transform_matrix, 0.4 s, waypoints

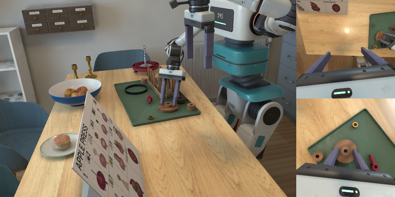R 404 -38 42, 28 26 -92, 68 -74 0, 57. L 420 319 356, 0 0 -100, 0 -100 0, 128. Base. Camera 863 1198 640, -25 -88 -40, -95 30 -6
right matrix: 0.680 0.676 0.282 0.404 0.622 -0.736 0.265 -0.038 0.387 -0.005 -0.922 0.042; gripper: 0.057
left matrix: 1.000 0.002 0.000 0.420 0.002 -1.000 -0.001 0.319 0.000 0.001 -1.000 0.356; gripper: 0.128
base: 0.000 0.000 0.000

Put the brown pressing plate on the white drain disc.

right matrix: 0.675 0.677 0.294 0.404 0.625 -0.736 0.260 -0.038 0.393 0.008 -0.920 0.039; gripper: 0.017
